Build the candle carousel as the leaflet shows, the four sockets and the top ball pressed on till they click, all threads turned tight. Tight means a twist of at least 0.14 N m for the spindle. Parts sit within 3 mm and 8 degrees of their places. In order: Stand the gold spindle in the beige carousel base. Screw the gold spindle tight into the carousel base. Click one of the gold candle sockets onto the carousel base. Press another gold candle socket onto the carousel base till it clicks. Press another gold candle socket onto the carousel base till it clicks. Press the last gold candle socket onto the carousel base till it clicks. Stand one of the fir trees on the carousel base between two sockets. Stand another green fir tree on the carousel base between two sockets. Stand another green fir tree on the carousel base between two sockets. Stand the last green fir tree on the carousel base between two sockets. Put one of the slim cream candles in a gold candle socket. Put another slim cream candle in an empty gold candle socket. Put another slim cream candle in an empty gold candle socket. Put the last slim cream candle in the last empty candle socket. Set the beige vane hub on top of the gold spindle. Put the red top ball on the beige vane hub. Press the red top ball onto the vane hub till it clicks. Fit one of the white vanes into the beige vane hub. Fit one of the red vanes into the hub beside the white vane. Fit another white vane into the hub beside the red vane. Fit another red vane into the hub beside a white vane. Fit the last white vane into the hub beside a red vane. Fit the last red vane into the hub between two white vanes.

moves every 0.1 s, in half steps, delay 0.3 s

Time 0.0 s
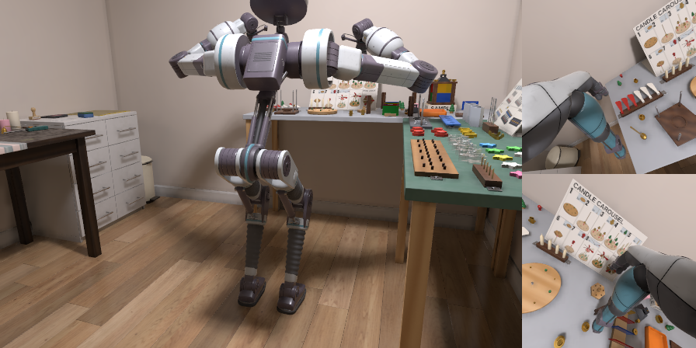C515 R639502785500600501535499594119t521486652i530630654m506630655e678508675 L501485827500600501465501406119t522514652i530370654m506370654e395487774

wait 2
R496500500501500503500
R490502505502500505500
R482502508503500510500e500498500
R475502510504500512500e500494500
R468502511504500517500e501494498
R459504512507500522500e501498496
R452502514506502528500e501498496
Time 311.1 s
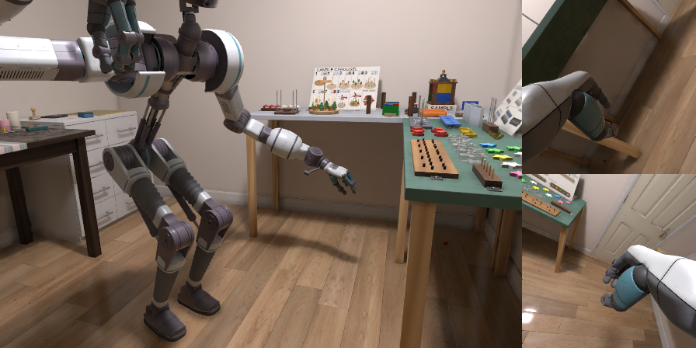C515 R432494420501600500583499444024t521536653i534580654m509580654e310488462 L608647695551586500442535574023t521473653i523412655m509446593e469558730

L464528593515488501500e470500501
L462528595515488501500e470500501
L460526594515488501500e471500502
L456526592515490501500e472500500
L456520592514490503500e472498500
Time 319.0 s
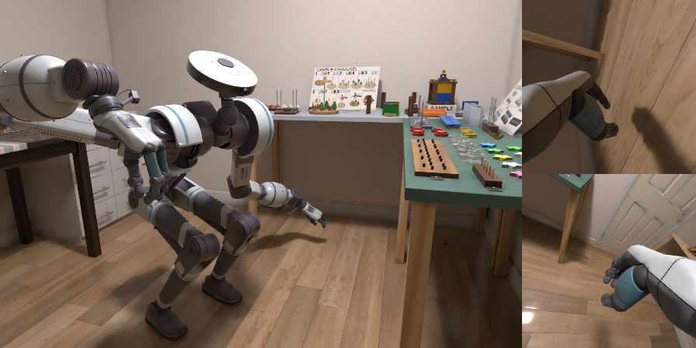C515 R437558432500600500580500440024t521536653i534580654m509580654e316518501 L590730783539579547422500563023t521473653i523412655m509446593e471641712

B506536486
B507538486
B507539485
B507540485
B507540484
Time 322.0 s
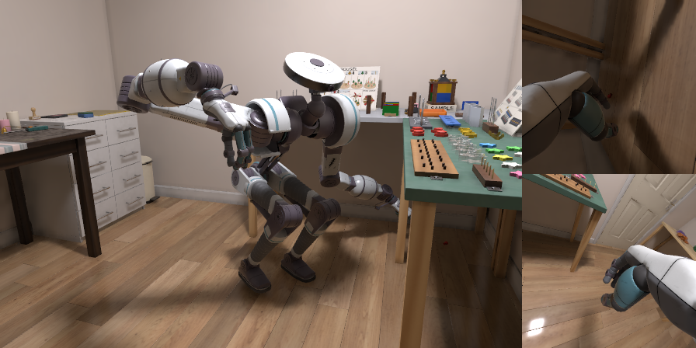C515 R480558496500600500558500419024t521536653i534580654m509580654e385518597 L732730784551579534445500584023t521473653i523412655m509446593e596641752

B502515494
B502513495
B502510496
B501508497
B501505498
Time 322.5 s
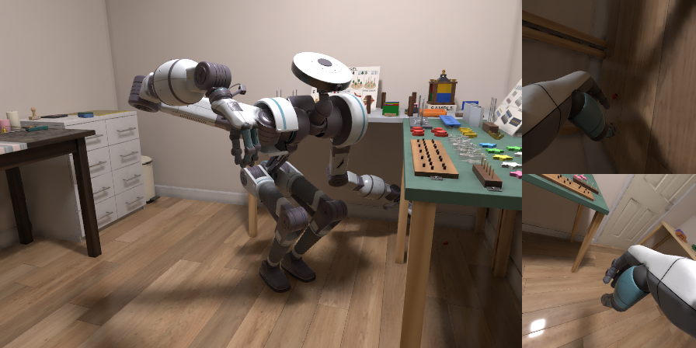C515 R484558501500600500556500417024t521536653i534580654m509580654e392518605 L744730782552579532447500585023t521473653i523412655m509446593e608641754

hold
hold
hold
hold
hold
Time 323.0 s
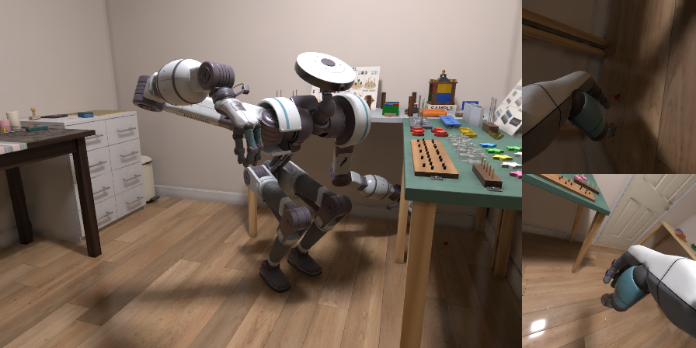C515 R486558502500600500555500417024t521536653i534580654m509580654e394518607 L748730781552579532448500585023t521473653i523412655m509446593e612641754

hold
B499506500
B498514500
B497523500
B496527499
B496527499
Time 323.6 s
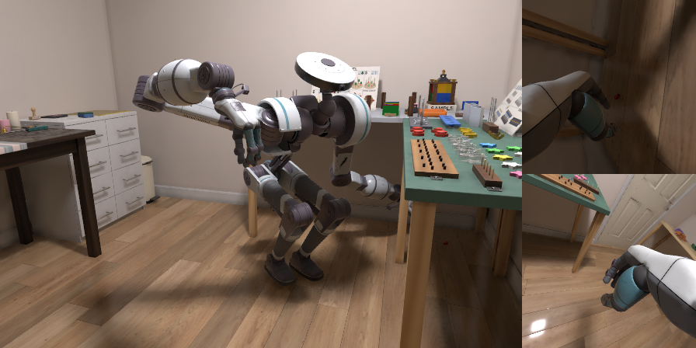C515 R486558502500600500555500417024t521536653i534580654m509580654e395518607 L749729782553579532448500585023t521473653i523412655m509446593e612641754

B497521499
B498513500
hold
hold
hold
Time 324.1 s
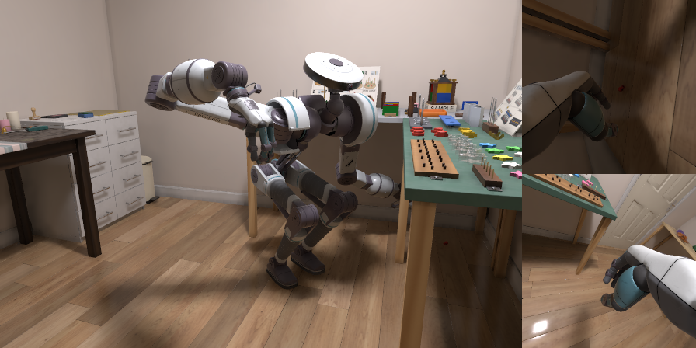C515 R496558510500600500555500416024t521536653i534580654m509580654e405518615 L759730789552579531448500586023t521473653i523412655m509446593e622641762

hold
hold
hold
hold
L504502495t500498500
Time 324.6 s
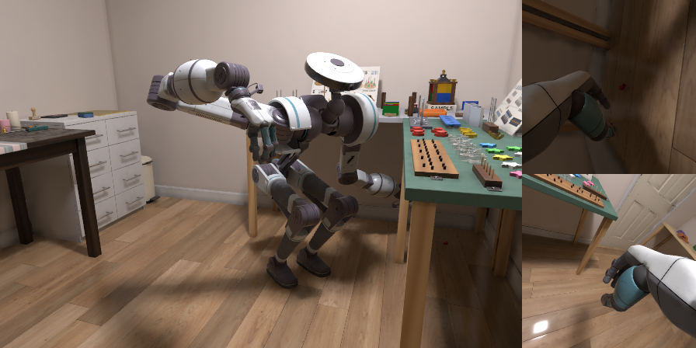C515 R496558511500600500555500416024t521536653i534580654m509580654e405518616 L759730789553579532448500586023t521473653i523412655m509446593e623641762

L509506488t500494499i500504499m500500498
L514510480500502500500t500498500i499500500m499500500
L516514474t500496500i500503500m500500499
L520516469500504500500t500502501i500499501m500500501
L524518464499504502500t500502500
L528518461499504502500
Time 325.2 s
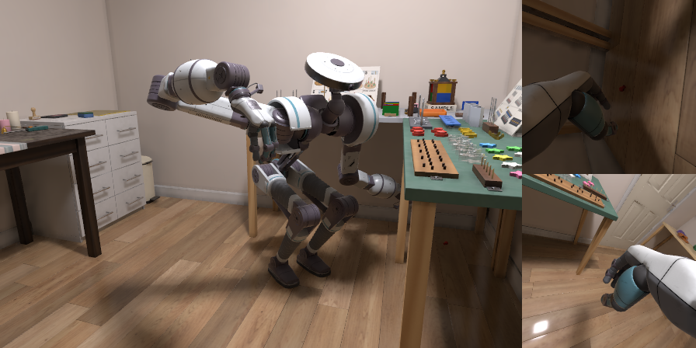C515 R497558511500600500555500416024t521536653i534580654m509580654e405518616 L762731786553579531449500586019t522469653i522413654m508446592e624642761

L528518461500504500500
L525520462500504500500
L527520463500504500500
L528518461500504500500
L528520461499504502500
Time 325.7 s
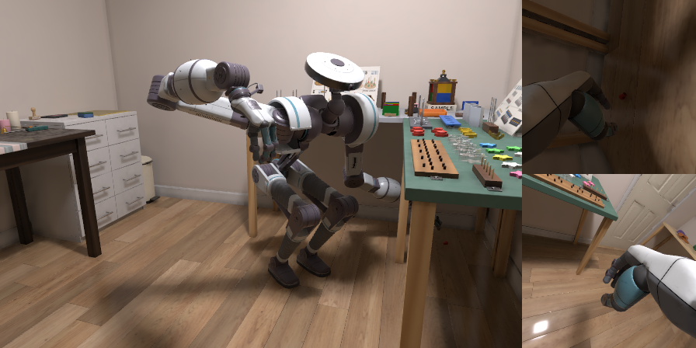C515 R497558511500600500555500416024t521536653i534580654m509580654e405518616 L768736777554579529452500588021t521471653i523413655m509446593e631644757

L525520462
L527518463500504500500
L523516468
L520512471500502500500
L513512477499502502500
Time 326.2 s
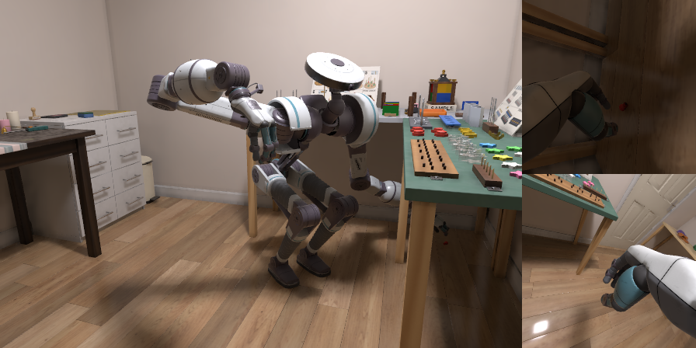C515 R497558511500600500555500416024t521536653i534580654m509580654e405518616 L775741767554580527454500589021t521471653i523413655m509446593e639647752

L513508483
L507504492
hold
hold
hold
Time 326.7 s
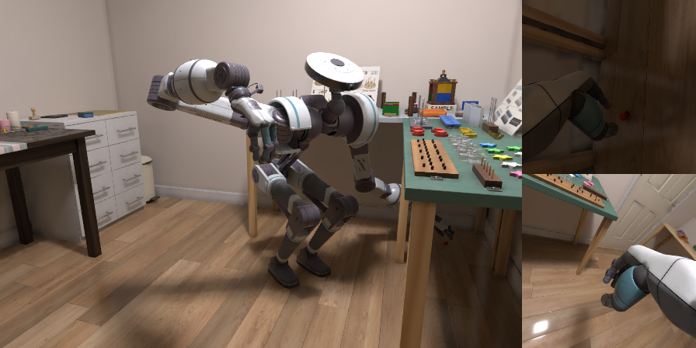C515 R497558511500600500555500416024t521536653i534580654m509580654e405518616 L779744761554580526456500590021t521471653i523413655m509446593e644648748

hold
hold
hold
L499500502
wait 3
L498508499500502500500
L498514499
L497522501500504500500
L499526502500504500500
L501528503500504500500
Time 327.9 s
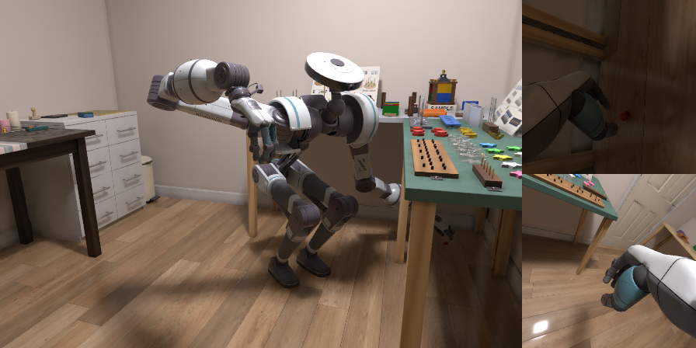C515 R496558511500600500555500416024t521536653i534580654m509580654e405518616 L779744761554580526457500590021t521471653i523413655m509446593e645648747

L505526504
L507520503
L506512502
L502506501
hold
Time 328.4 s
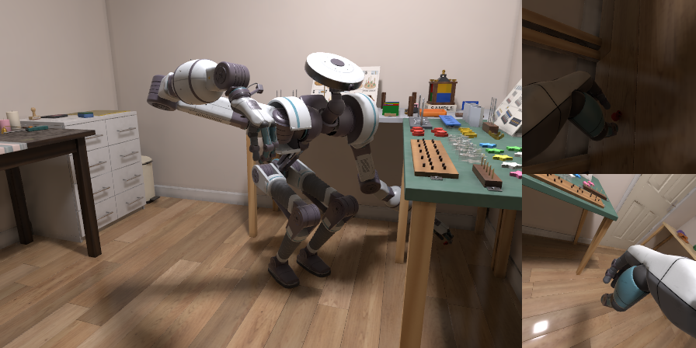C515 R497558511500600500555500416024t521536653i534580654m509580654e405518616 L779751762555580524460501592021t521471653i523413655m509446593e650649743

hold
hold
L500502500
L500504500
L500504500
L500504500
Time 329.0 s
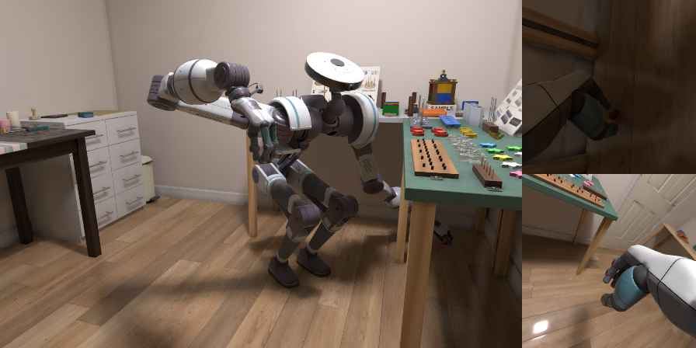C515 R497558511500600500555500416024t521536653i534580654m509580654e405518616 L780752762555580524459500591021t521471653i523413655m509446593e653649742

L500504500
L500506500
L500506500
hold
L500502500
